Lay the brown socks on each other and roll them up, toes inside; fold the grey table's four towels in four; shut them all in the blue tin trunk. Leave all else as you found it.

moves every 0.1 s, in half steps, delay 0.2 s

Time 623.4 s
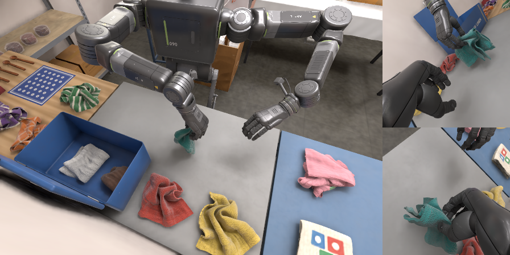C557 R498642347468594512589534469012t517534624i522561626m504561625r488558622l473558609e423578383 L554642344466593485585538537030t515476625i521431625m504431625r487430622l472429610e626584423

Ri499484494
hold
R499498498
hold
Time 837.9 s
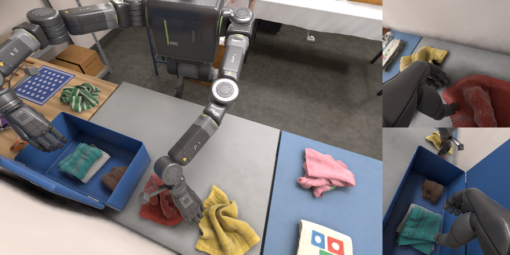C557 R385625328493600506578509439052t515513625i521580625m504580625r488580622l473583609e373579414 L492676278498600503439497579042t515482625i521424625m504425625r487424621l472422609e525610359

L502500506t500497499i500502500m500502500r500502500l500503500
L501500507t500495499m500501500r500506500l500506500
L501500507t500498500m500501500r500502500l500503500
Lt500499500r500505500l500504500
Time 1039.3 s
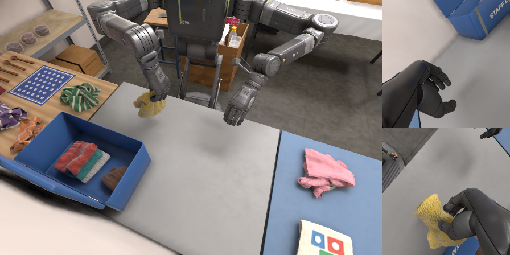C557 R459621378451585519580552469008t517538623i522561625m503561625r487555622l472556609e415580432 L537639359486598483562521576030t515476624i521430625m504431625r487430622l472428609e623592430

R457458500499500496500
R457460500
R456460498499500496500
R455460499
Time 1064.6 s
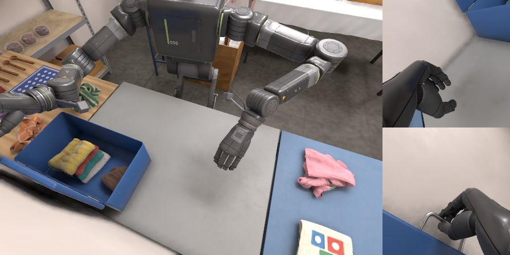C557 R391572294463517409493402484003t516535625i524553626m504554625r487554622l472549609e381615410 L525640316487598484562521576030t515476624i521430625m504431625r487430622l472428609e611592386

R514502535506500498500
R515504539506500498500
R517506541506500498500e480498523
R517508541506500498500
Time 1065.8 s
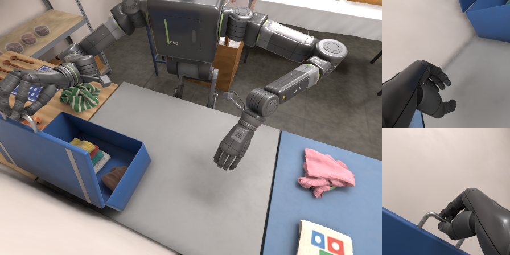C557 R400577317464530412488404473001t516536625i524551626m504552624r487553622l472549609e372617422 L525639316487598484562521576030t515476624i521430625m504431625r487430622l472428609e611592386

R514516538506500498500
R514516535506500498500
R514518535507500499500i494485493r501497499l501499500
R516520534507500499500
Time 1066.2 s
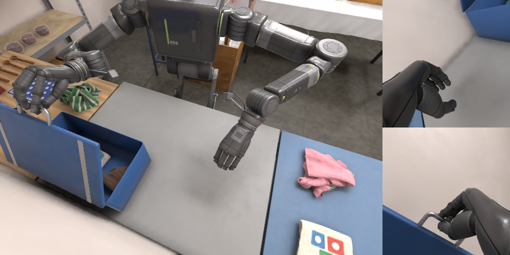C557 R403581324464534413487406469001t516535625i526550626m504552624r487552621l472549609e370617426 L524639316487598484562521576030t515476624i521430625m504431625r487430622l472428609e611592386

R513518534506500498500i497487494
R512518535505500496500i503491497m500497499
R512520535505500496500
R512522535506500498500i500489495e493502517
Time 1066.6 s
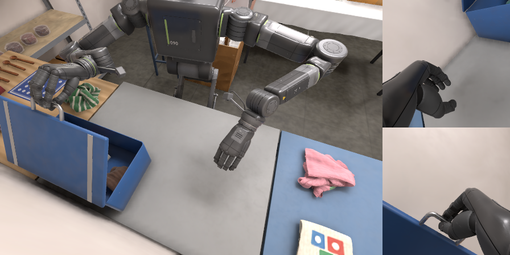C557 R406585330465538414486407465000t515536625i519550625m504552624r488552622l472549610e370619428 L525640315487598484562521576030t515476624i521430625m504431625r487430622l472428609e611592386

R512520532506500498500e495500515
R508512522
hold
hold
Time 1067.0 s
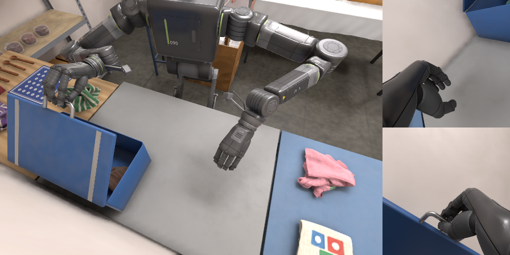C557 R408590336465542416485409461000t516536625i522550625m504551624r488552622l473549610e368620431 L525639315487598484562521576030t515476624i521430625m504431625r487430622l472428609e611592386

hold
R506506516500498497500
R511518528503498497500
R513524534505500496500i498490496m500497498r500498499l499499499
R513524531505500496500
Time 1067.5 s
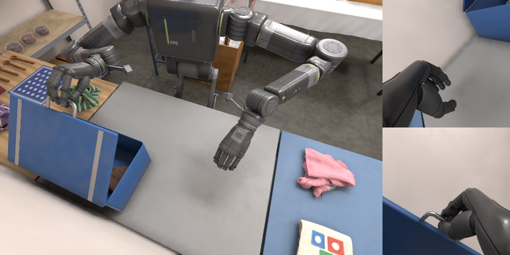C557 R408592337466542416484409461000t516536625i522550625m504551624r488552622l473549610e368620432 L524640315487598484562521576030t515476624i521430625m504431625r487430622l472428609e611592386

R513526531505500496500
R513528531507500496500i500491497
R512528529t502524490i500492497
R511528528505500496500r500499500e498506513
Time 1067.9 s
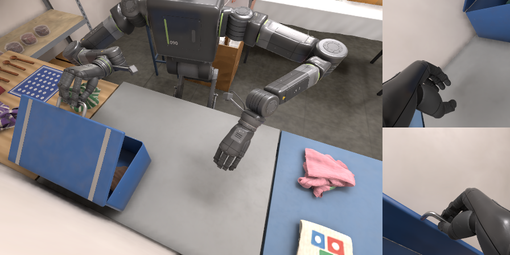C557 R411599343466546418483411457000t516536625i520549625m504551624r488552621l472549609e368623435 L524640315487598484562521576030t515476624i521430625m504431625r487430622l472428609e611592386

R511530528506500495500i499490496
R511530528507500496500
R511532528506500498500
R511532525506500498500
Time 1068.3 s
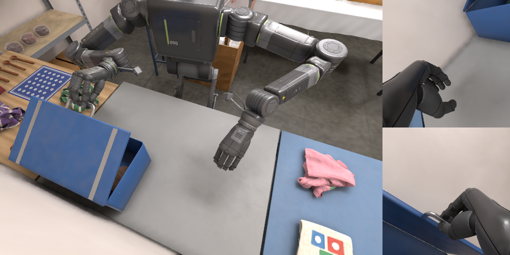C557 R412606347467550420481414454000t516535625i521549625m504550623r488552622l472549609e368624438 L524640315487598484562521576030t515476624i521430625m504431625r487430622l472428609e611592386

R511532525505498496500
R510532523505498496500
R510534523507500496500
R510536521507500496500e501508510
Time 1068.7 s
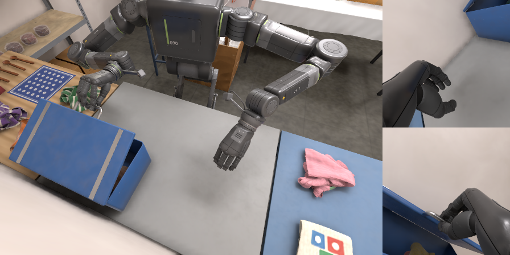C557 R414615351468554422480416450000t516535625i522549625m504550623r488552622l472549609e368628442 L524640315487598484562521576030t515476624i521430625m504431625r487430622l472428609e611592386

R510536521507500496500e501506510
R509534519i498492497l501499500
R507532518506500498500
R506532516506500498500
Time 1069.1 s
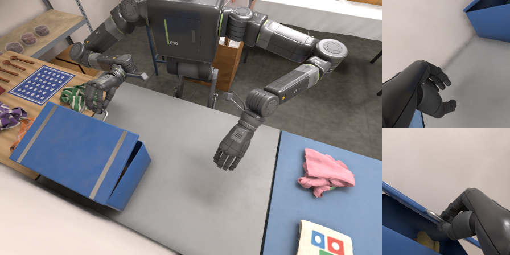C557 R415622353469557424478418447000t516535625i521550625m504550624r488552622l472549609e369629444 L524640315487598484562521576030t515476624i521430625m504431625r487430622l472428609e611592386

R506528513505500496500
R505524512505500496500
R505520512505498496500
R503518510
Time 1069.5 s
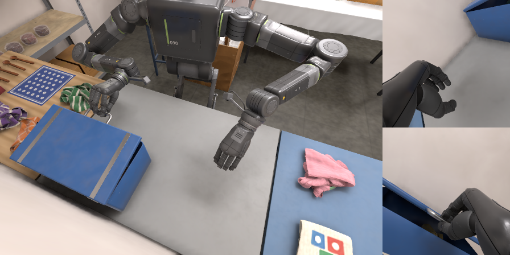C557 R415628354469560426478420445000t516536625i520551626m504551624r487553622l472549609e369631446 L525640315487598484562521576030t515476624i521430625m504431625r487430622l472428609e611592386

R503518510503500497500
R503518510503500497500
R503514510505500496500t501524490r500497499l501498499
R503514510
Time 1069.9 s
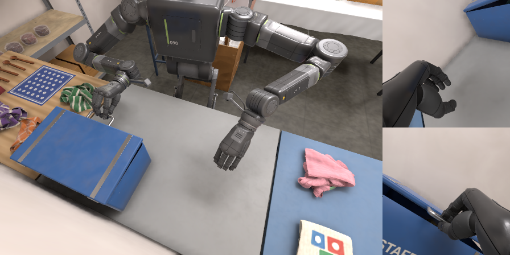C557 R416633355469562427477421443000t516536625i520551626m504551624r487553622l472550609e370633448 L525640315487598484562521576030t515476624i521430625m504431625r487430622l472428609e611592386

R504512507
R504512507
R502508509502500496500
R502508509e497496500
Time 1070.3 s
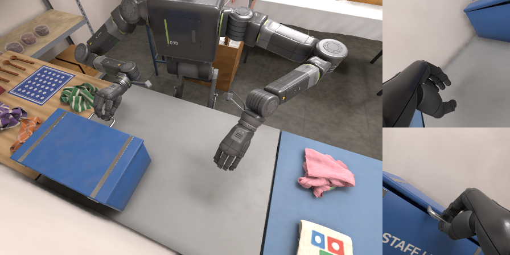C557 R416636355470563428477422442000t515536625i520551626m504552624r487553622l472550609e370633449 L524640315487598484562521576030t515476624i521430625m504431625r487430622l472428609e611592386

R502506509
R504504507502500499500
hold
hold
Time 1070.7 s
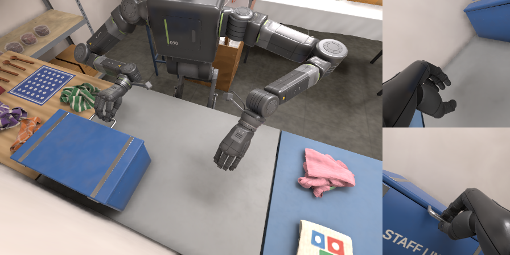C557 R416638355470563429476423441001t515536625i520551626m504552624r487553622l472550609e370633449 L525640315487598484562521576030t515476624i521430625m504431625r487430622l472428609e611592386

hold
Rt500513496i500496499m500498499r500499499l501499500 Lt500505500i500495500m500494500r500494500l500494500
Rt501500500i500501500m500499500r500499500l501500500 Lt500511500i500489500m500489500r500489500l501490500
Rt500499500m500501500r500501500l500501500 Lt500516500i500485500m500484500r500487500l500485500
Rt500499500i500501500m500502500r500502500l500502500 Lt500517500i500483500m500483500r500485500l501488500
Rt500499499i500505501m500502499r500502499l499503500 Lt500518500i500483500m500483500r500483500l501489498
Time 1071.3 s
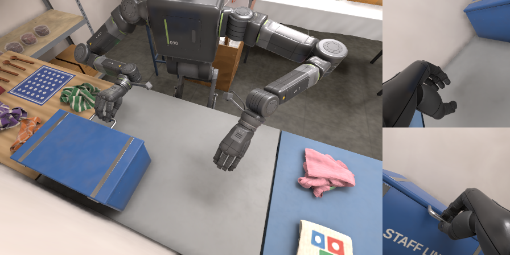C557 R416638355470564429476423441002t515535625i520552626m504552625r487554622l472549609e370633448 L524640315487598484562521576041t515481625i521425625m504425625r487424622l472422609e611592386

R501500504t500498499i499504500m500502499r500503500l500504500 Lt500517500i500486501m500483500r500483500l500489496
Rt500493499i499512499m500508500r501508499l500514500 Lt500515498i500486499m500486500r500485500l500490495
Rt500489500i500519498m500514501r501510499l501515500 Lr500490499
Ri501517497m500513501r501509499l500514500 Lt500504499l499493496
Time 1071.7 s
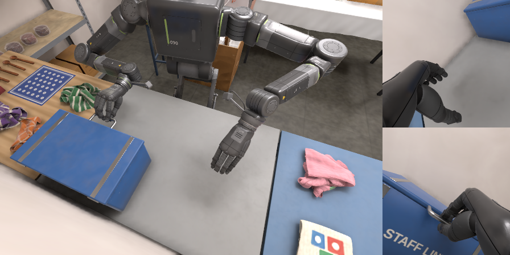C557 R416637356471564429476423441007t515532624i520554626m504555624r487556622l472553609e370633449 L525640316487598484562521576086t515504625i521403626m504402626r487403622l473406607e611592386

Rt500497500i502508499r500509500l501509500
Rl500506500
Ri501499501
Ri500499501
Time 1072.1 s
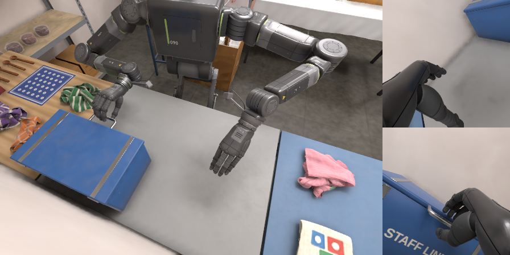C557 R416638356471564429476423441033t515522624i520572624m503570625r488568621l472570609e370633449 L525639316487598484562521576096t515512623i521396625m504394626r487393621l473400604e611592386

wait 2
R500498503
hold
R500496503
R500496503
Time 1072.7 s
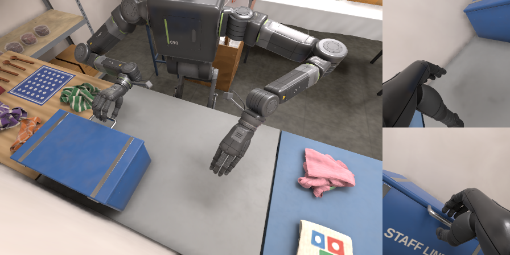C557 R416638356471564429476423441032t515523624i521570626m503570625r487571621l472573609e370633449 L525639316487598484562521576096t515512623i521396625m504394626r487393621l473399604e611592386

R501496504
R501496504t500494500i500505500m501506500r500505500l500506500
R501494507t500489500i500511500m501511500r500511500l500511500
R502492509t500484500i500515500m500515500r500514500l500515500
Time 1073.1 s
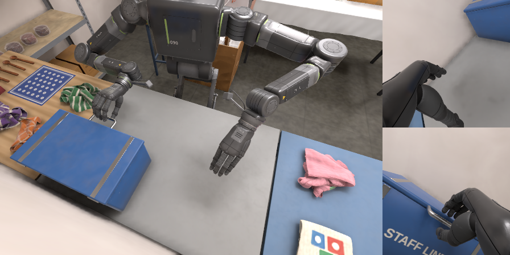C557 R416637357471564429476423441032t515523624i521570626m503570625r487571621l472573609e370633449 L525639316487598484562521576096t515512623i521396625m504394626r487393621l473399604e611592386

R503490510t500483500i500517500m500517500r500516500l500515498
R505488512t500482500i500517500m500517500r500516500l500513496
R505488512t500483499i500517499m500517500r500516500l500512495
R503490510t500487498i500512498m500514500r500514500l500511495
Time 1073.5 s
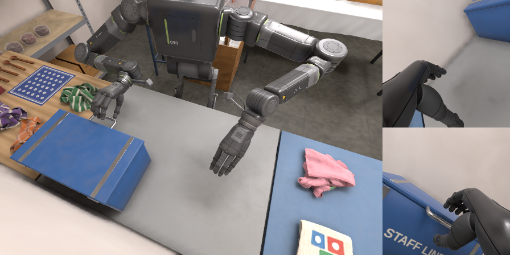C557 R417636358471564429476423441065t515507624i521587626m504587625r487587622l472590609e370633449 L525639316487598484562521576096t515512623i521396625m504394626r487393621l473399604e611592386

R502492509i500506499
R501494507i500502499
R501494507
hold
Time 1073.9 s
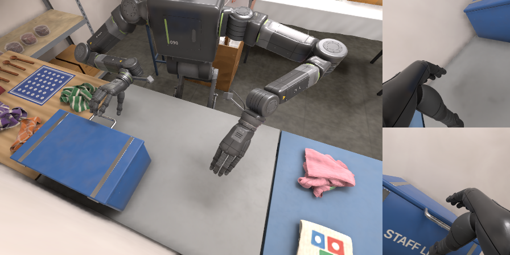C557 R418634360471564429476423441096t515489623i521604625m504606625r487606622l472604602e370633449 L525639316487598484562521576096t515512623i521396625m504394626r487393621l473399604e611592386

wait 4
R500498500
hold
hold
R500500500
hold
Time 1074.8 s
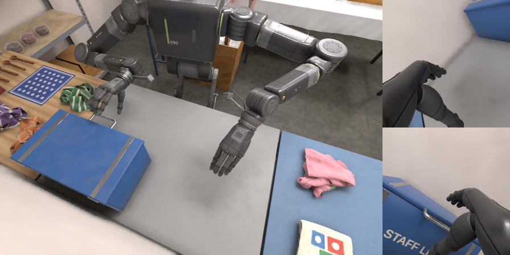C557 R418634361471564429476423441096t515488623i521606624m504606625r487606622l472605602e370633449 L525639316487598484562521576096t515512623i521396625m504394626r487393621l473399604e611592386

hold
B499500500
B491500500
B478500500
B464500499
B453500499
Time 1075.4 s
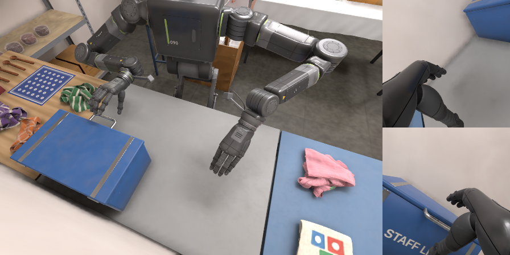C557 R418634362471564429476424440096t515488623i521606624m504606625r487606622l472605602e371633453 L525640317487598484562520576096t515512623i521396625m504394626r487393621l473399604e612592390

B446500500
B444500500
B445500499
B450500499
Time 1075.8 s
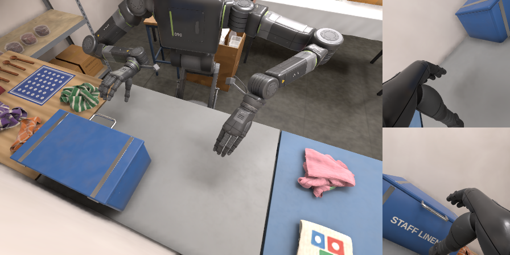C557 R423633381471564429476423441096t515488623i521606624m504606625r487606622l472605602e375633469 L530639336487598483562521576096t515512623i521396625m504394626r487393621l473399604e616592406

B460500500
B472500500
B487500500
hold
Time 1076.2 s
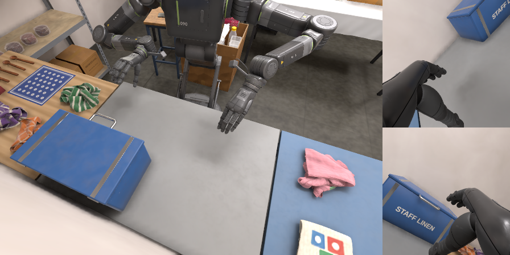C557 R428633402470564429476423441096t515488623i521606624m504606625r487606622l472605602e380633490 L534639357487598483562521576096t515512623i521396625m504394626r487393621l473399604e621592426

hold
hold
hold
hold
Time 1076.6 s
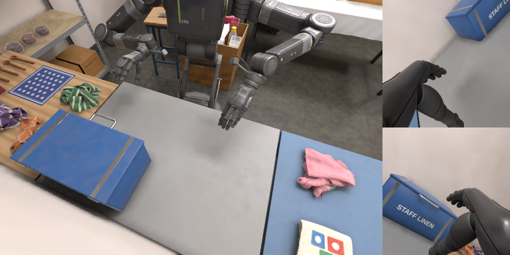C557 R429634404470564429476423441096t515488623i521606624m504606625r487606622l472605602e381633493 L535640359487598484562521576096t515512623i521396625m504394626r487393621l473399604e621592429

hold
hold
hold
hold
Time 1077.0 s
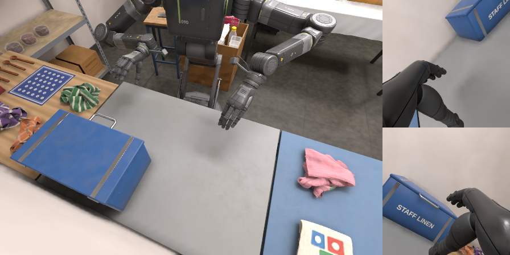C557 R429634405470564429476423441096t515488623i521606624m504606625r487606622l472605602e381633493 L535639360487598484562521576096t515512623i521396625m504394626r487393621l473399604e621592430

hold
hold
hold
hold
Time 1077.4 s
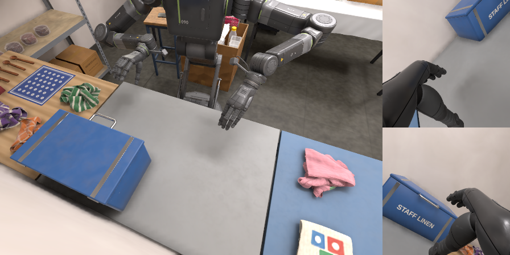C557 R429634405470564429476423441096t515488623i521606624m504606625r487606622l472605602e381633493 L535639359487598484562521576096t515512623i521396625m504394626r487393621l473399604e621592430

hold
hold
hold
hold
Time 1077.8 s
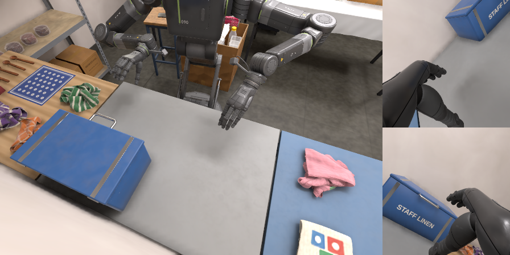C557 R429634405470564429476423441096t515488623i521606624m504606625r487606622l472605602e381633493 L535639359487598484562521576096t515512623i521396625m504394626r487393621l473399604e621592430

hold
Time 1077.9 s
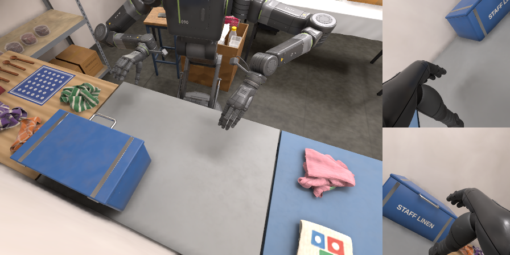C557 R429634405470564429476423441096t515488623i521606624m504606625r487606622l472605602e381633493 L535639359487598484562521576096t515512623i521396625m504394626r487393621l473399604e621592430

hold
hold
hold
hold
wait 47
done
